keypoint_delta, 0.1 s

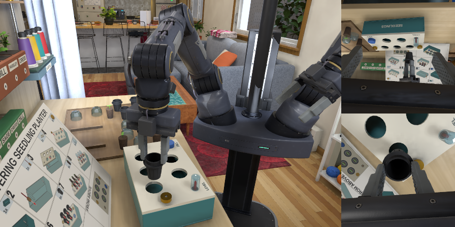R -33 327 484, 0 100 1, 95 0 -32, 40. L 320 241 586, -68 73 -5, 8 0 -100, 110. Base. Camera 1364, 1 41 91, 100 -2 0

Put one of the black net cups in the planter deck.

R500509499504500498495500501 L500500500 B500500500
